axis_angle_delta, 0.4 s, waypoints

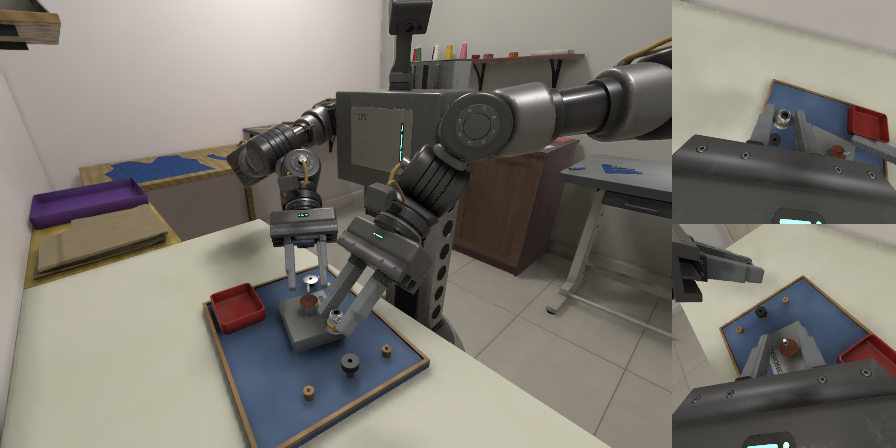R 574 238 97, 47 65 -60, 81 -58 0, 38. L 615 353 124, 75 -8 -66, -10 -99 0, 28. Camera 816 580 388, -60 -68 -42, -74 67 -3

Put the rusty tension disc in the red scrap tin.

right position: 0.1 -0.1 -2.2; rotation: 0.95 -0.29 0.15 0.2
left position: 0.0 0.0 0.0; gripper: 2.1
